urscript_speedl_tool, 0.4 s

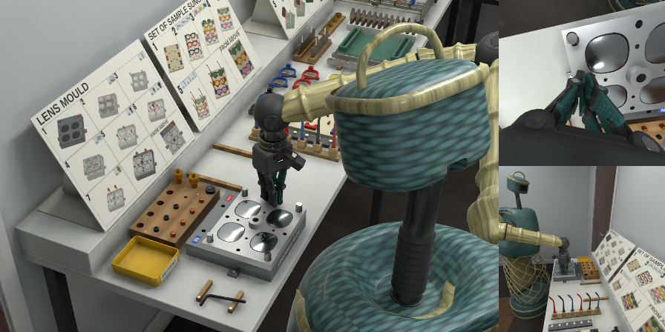R 48 1039 1307, 0 100 0, -79 0 -61, 4. Base. Camera 1115, 0 59 81, 100 1 0

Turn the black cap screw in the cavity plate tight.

speedl(in_tool([0.000, 0.000, 0.000, -0.01, 0.00, 1.86]), a=5)
rq_move(255)
set_base([0.000, 0.000, 0.000])
